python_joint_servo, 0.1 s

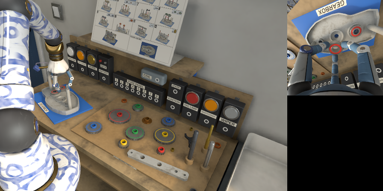R joints -49 43 -13 86 11 52 6, 459 347 100, 0 0 -100, 89 47 0, 36, tips 0 -25 146, 23 13 146, -23 13 146. Torso joints 580. Base. Camera -122 -467 685, 72 43 -55, 54 -84 7
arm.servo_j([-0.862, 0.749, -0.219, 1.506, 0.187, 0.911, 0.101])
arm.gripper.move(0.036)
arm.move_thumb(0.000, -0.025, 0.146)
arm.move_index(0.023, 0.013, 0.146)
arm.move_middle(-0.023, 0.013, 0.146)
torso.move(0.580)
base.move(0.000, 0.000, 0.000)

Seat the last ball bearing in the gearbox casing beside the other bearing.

arm.servo_j([-0.852, 0.791, -0.208, 1.531, 0.201, 0.836, 0.099])
arm.gripper.move(0.022)
arm.move_thumb(0.000, -0.015, 0.143)
arm.move_index(0.010, 0.006, 0.140)
arm.move_middle(-0.010, 0.006, 0.140)
